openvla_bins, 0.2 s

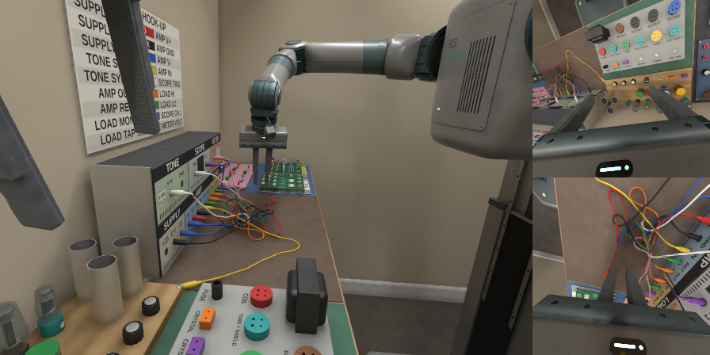R -15 6 867, -5 83 56, -100 -2 -6, 21. L -137 -19 241, -3 81 58, -17 57 -81, 128. Base. Camera 367, 3 -96 -28

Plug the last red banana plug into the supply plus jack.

141 132 158 126 159 136 41 128 128 128 128 128 128 255 128 128 128
